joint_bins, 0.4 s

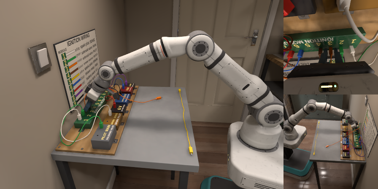R joints -16 43 68 -1 34 1, 818 210 912, 54 14 -83, -25 97 0, 22. Torso joints 364. Base. Camera 279 785 1350, 36 -81 -46, -92 -39 -4

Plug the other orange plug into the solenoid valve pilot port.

127 116 127 126 152 125 50 128 128 128 128
